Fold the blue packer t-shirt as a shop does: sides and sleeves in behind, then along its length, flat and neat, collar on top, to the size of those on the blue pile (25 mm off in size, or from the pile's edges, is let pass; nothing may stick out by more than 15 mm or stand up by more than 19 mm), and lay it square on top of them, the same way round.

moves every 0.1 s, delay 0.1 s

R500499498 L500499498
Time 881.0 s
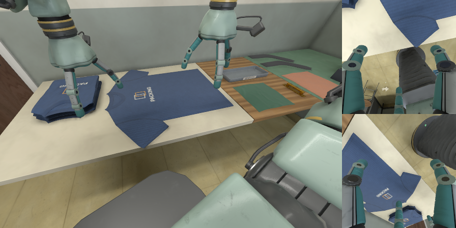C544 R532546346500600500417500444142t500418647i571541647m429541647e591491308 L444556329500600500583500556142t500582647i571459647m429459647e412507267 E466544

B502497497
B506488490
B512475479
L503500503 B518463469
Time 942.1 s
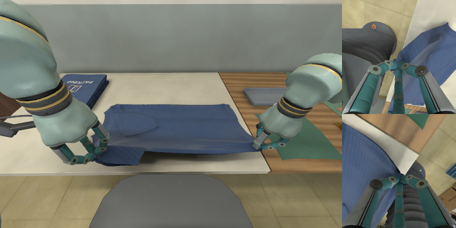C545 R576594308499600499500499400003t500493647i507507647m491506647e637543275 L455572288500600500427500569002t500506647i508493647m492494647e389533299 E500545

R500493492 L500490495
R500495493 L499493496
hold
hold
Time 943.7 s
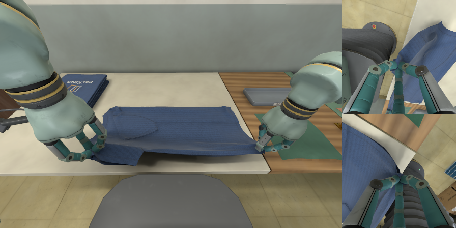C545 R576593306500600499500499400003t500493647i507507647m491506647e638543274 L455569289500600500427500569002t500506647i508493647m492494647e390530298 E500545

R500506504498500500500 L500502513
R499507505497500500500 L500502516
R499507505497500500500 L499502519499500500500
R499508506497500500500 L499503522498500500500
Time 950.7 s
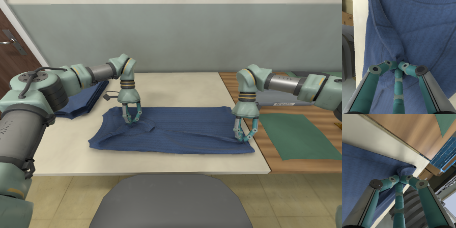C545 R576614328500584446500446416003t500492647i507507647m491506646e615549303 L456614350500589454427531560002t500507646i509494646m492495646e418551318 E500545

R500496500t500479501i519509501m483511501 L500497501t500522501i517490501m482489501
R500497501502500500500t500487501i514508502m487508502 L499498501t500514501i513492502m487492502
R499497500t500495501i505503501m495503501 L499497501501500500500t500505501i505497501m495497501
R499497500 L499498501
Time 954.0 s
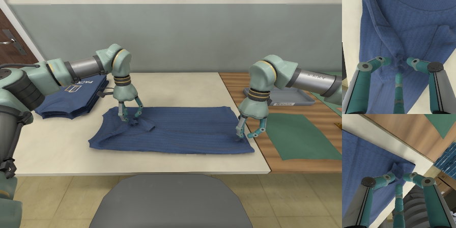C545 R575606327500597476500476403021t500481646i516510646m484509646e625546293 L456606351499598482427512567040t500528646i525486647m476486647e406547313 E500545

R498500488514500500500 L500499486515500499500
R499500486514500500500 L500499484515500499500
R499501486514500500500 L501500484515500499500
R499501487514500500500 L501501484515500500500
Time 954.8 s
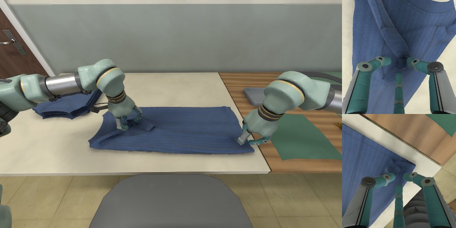C545 R575608321500600510500510400021t500481647i516510646m484509647e635549280 L457606343500598519427487567040t500528646i525486647m476486647e393551305 E500545

R500508497506500500500 L500507497509500500500
R500509497506500500500 L500507497509500500500
R500511497506500500500 L500508497509500500500
R500510497506500500500 L500508497509500500500
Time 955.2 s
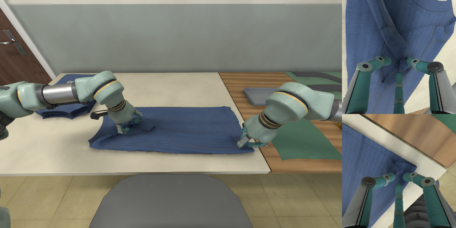C545 R575611320500598518500518402021t500481647i516510646m484509647e636552277 L457609342499595531427479565040t500528646i525486647m476486647e391553303 E500545

R500508498506500500500 L499506498509500500500
R499506498506500500500 L500504498508500500500
R499503499506500500500e503501497 L500502499506500500500
hold
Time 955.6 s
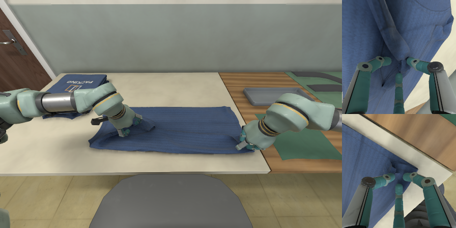C545 R575614320500597525500525403021t500481647i516510646m484509647e638554275 L457611342499591541427472562040t500528646i525486647m476486647e389556302 E500545

R500499501503500500500 L499500501
R500500503503500500500 L499499502
R500500504503500500500 L499499504
R500500505503500500500 L500499505
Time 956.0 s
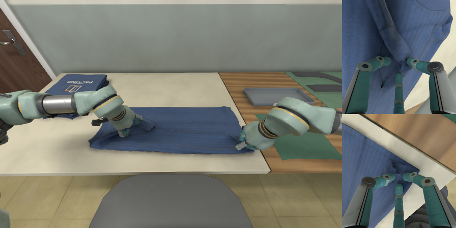C545 R575615321500596530500530404021t500481647i516510646m484509647e638554274 L457612343499591542427471561040t500528646i525486647m476486647e389557302 E500545

R500499507503500500500 L500499507
R499499508503500500500 L500499508
R499499510503500500500 L500499509
R499499511503500500500 L500499509
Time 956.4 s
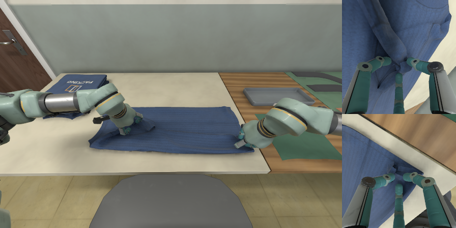C545 R575615324500595532500532405021t500481647i516510646m484509647e638555275 L457612346499591542427471562040t500528646i525486647m476486647e390557302 E500545

R500499512503500500500 L499499510
R500499513503500500500 L499498511
R500499514503500500500 L500499513
R500499515503500500500 L500499514
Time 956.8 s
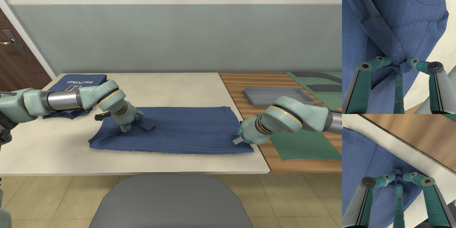C545 R575615329500593536500536407021t500481647i516510646m484509647e637555276 L457612350499591542427471562040t500528646i525486647m476486647e391557303 E500545

R500499516503500500500 L500499515
R500499517503500500500 L499499515
R500499518503500500500 L499499516
R500499519503500500500 L499499517
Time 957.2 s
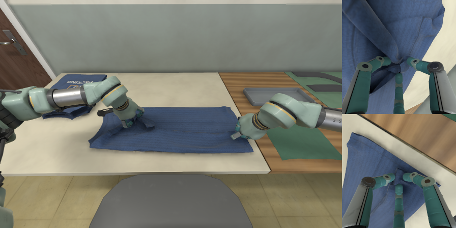C545 R575615336500592539500539408021t500481647i516510646m484509647e636556278 L457612356499591542427471562040t500528646i525486647m476486647e392557304 E500545

R500499518503500500500 L500498516
R500498517503500500500 L500498515
R500498513 L500498512
R500498510 L500499509
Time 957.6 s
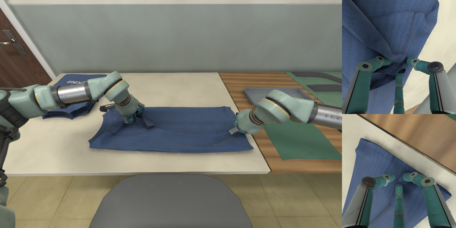C545 R575615342500591542500542409021t500481647i516510646m484509647e635556280 L457612361499591542427471562040t500528646i525486647m476486647e394557306 E500545

R499499505501500500500
hold
hold
hold
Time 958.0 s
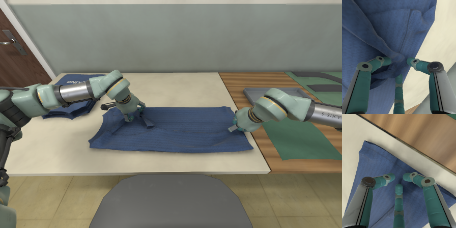C545 R575615344500591543500543409021t500481647i516510646m484509647e634557281 L457612363499591542427471562040t500528646i525486647m476486647e395558306 E500545

hold
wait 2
R500498498 L499498503501500500500
R500498497 L499498507
R500498496 L500498512503501500500
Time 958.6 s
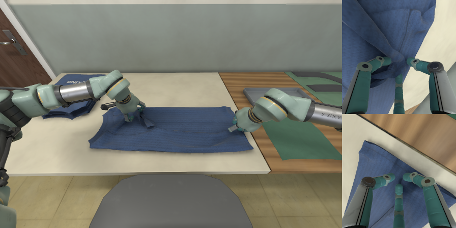C545 R575615343500590543500543410021t500481647i516510646m484509647e635557281 L457612364499591543427471561040t500528646i525486647m476486647e395558306 E500545

R500499496 L501499515504501500500
R500499495 L502499516505500499500
R499499495 L503498516505500499500
R499499495 L504498514505500499500
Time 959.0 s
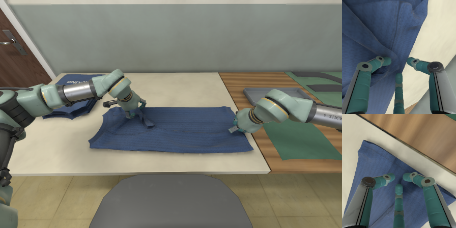C545 R575615342500590543500543410021t500481647i516510646m484509647e635557280 L458612370500589546427468560040t500528646i525486647m476486647e396559307 E500545

R499499495 L504498512505500500500
R500499495 L504498508505500500500
R500498495 L505498504505501500500
R500498495 L505499500504503500500
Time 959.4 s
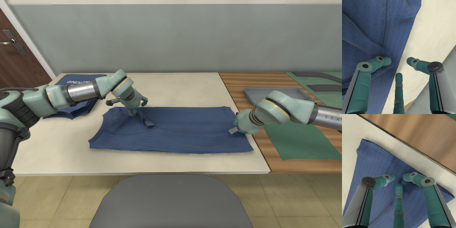C545 R575615341500590543500543410021t500481647i516510646m484509647e635557280 L459612374500586551427465559040t500528646i525486647m476486647e398560308 E500545

R499498494 L506499498502505500500
R499499495 L508499496501505500500
R499499495 L509498495501505500500
R500499495 L511499493501505500500
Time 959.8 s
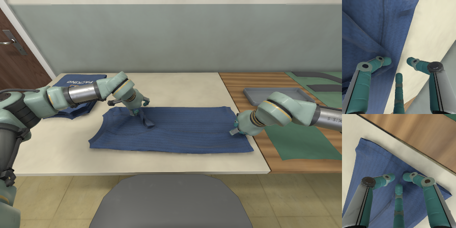C545 R575615339500590543500543410021t500481647i516510646m484509647e636557279 L462612374503584554430463561040t500528646i525486647m476486647e398561308 E500545

R500499495 L512499492501506500500
R500499495 L513499490501506499500
R499499495e500497501 L514499490501506499500e500503500
R499499495 L514498490501506499500
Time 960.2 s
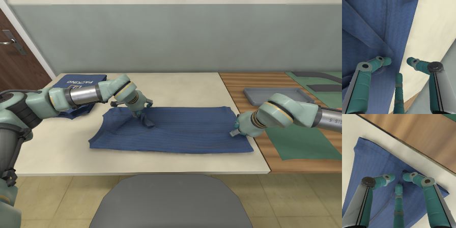C545 R575615338500590543500543410021t500481647i516510646m484509647e636557278 L466612371507584554434463566040t500528646i525486647m476486647e399561309 E500545

R499498495 L514498490501505500500
R500498495 L514498490501505500500
R500498495 L514499490501505500500
R500499496 L515499490
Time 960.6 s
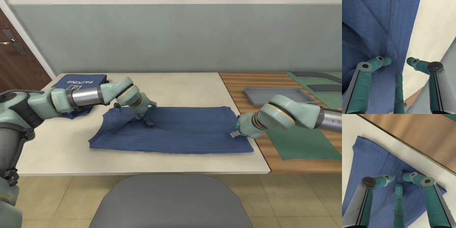C545 R575615336500590543500543410021t500481647i516510646m484509647e637556277 L472611368511583555439462570040t500528646i525486647m476486647e400562310 E500545

R499499496 L515499489
L515499488
L515499488
L516499488
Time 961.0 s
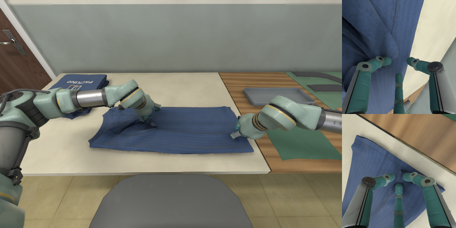C545 R575615336500590543500543410021t500481647i516510646m484509647e637556277 L477612364512583555440462571040t500528646i525486647m476486647e403562311 E500545

L517499488
L517499489
L517499490
L517499492
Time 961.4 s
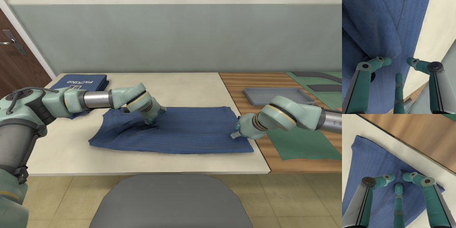C545 R575615336500590543500543410021t500481647i516510646m484509647e637556277 L483612361512583555440462571040t500528646i525486647m476486647e407561313 E500545

L517499493
L517498494
L517498495e515494507
L514497496e513491506
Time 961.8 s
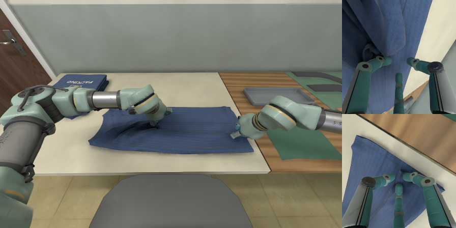C545 R575615336500590543500543410021t500481647i516510646m484509647e637556277 L490611359512583555440462571040t500528646i525486647m476486647e412561316 E500545

L510498497e511489505
L505498498
L502499499
hold
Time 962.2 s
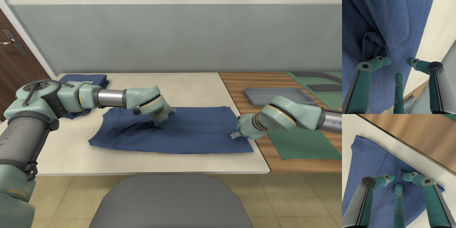C545 R575615336500590543500543410021t500481647i516510646m484509647e636556277 L493611358512583555440462571040t500528646i524486647m476486647e417558318 E500545

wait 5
L498499500
hold
hold
L499498499
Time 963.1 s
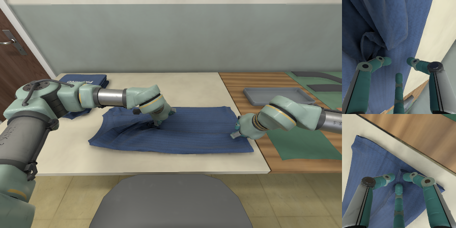C545 R575615336500590543500543410021t500481647i516510646m484509647e637556277 L493611358512583555440462571040t500528646i524486647m476486647e417558318 E500545

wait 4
R499497499 L499494500499500500500
R499495499499500500500 L499489501498500500500
R499492499498500500500 L498482503496500501500
R499490500496500500500 L497478505495500501500
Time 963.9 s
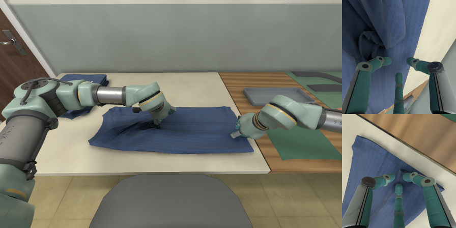C545 R575615336499591542500542409021t500481647i516510646m484509647e637556277 L493609359512584553440463571040t500528646i524486647m476486647e417557318 E500545

R499488500496500499500 L496475506493500502500
R499487500495500499500 L494476507492501502500
R499486500495500500500 L492479507491503503500
R499486500495500500500 L490482507490505504500
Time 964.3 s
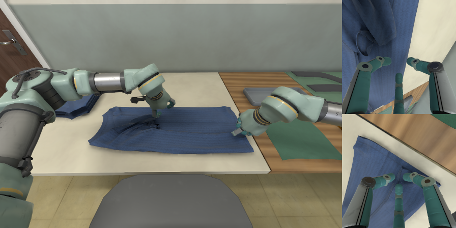C545 R575610336500593536500536407021t500481647i516510646m484509647e635553279 L491601361510589545442469575040t500528646i524486647m476486647e417549318 E500545

R499486500495500500500 L487484508490506505500
R499486499495500500500 L484486507490506505500
R499486499495500500500 L480488507491506505500
R499486499494500500500 L477489507491506505500
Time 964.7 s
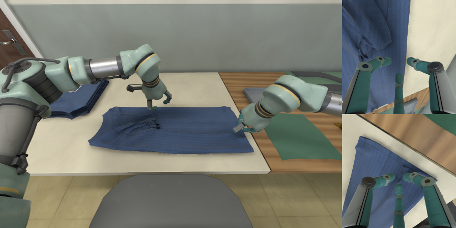C545 R575606336500595530500530405021t500481647i516510646m484509647e634550280 L486596364507594532450475583040t500528646i524486647m476486647e417544317 E500545

R499486500495500499500 L474490507491506505500
R499486500495500499500 L471491507490506506500
R499486500495500500500 L468492507490506506500
R499486499495501500500 L467493506490506506500
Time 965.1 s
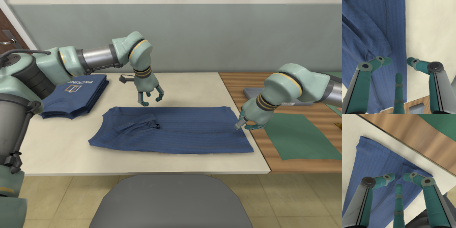C545 R575602336500597525500525403021t500481647i516510646m484509647e633548282 L478593366503597522457482588040t500528646i524486647m476486647e416540316 E500545

R499487499495500500500 L467495505491506505500
R499488499496500500500 L470496504492505504500
R499491499497500500500 L474497503494504503500
R499493499498500500500 L481498502496503502500
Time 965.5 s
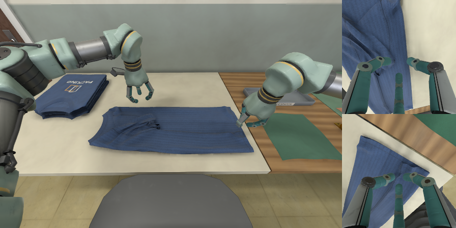C545 R575598336500598519500519402021t500481647i516510646m484509647e632545283 L467592368499599511464489593040t500528646i524486647m476486647e414536315 E500545

R499495499 L489499501
L495499500499500501500
R500498499
hold
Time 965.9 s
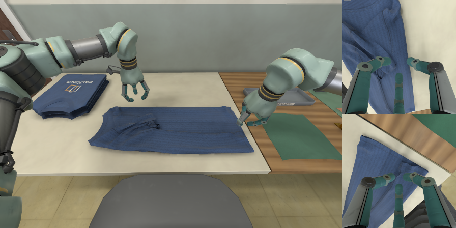C545 R575597336500598518500518402021t500481647i516510646m484509647e632544284 L463592369498600508466492594040t500528646i524486647m476486647e414535314 E500545

hold
L502499498501500499500
L505499496502501497500
L510501495504501495500
L514502494506500493500
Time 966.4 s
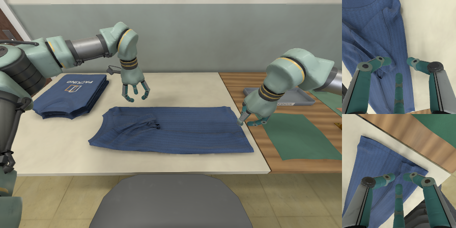C545 R575597336500598518500518402021t500481647i516510646m484509647e632544284 L464592368499600509466491594040t500528646i524486647m476486647e412536314 E500545

L516504493507500492500
L517506493508500491500
L515509493508501491500
L514511494508501491500
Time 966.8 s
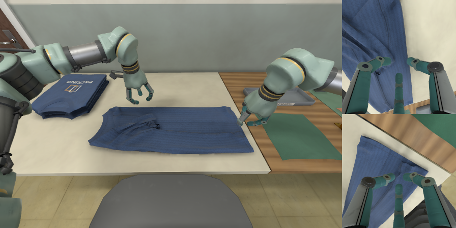C545 R575597336500598518500518402021t500481647i516510646m484509647e632544284 L471594366509598518465486593040t500528646i524486647m476486647e408542313 E500545

L512513494508501490500
L511514494508500490500
L508516495508500490500
L506516495508500491500
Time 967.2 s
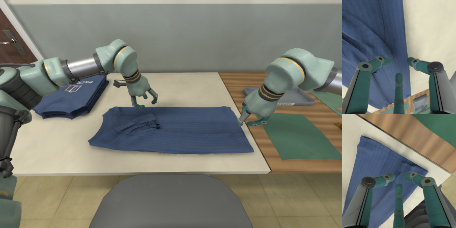C545 R575597336500598518500518402021t500481647i516510646m484509647e632544284 L475599365520594528464481591040t500528646i524486647m476486647e403550311 E500545

L503518496507501492500
L502518496506501492500
L500520497
L499521498502500497500
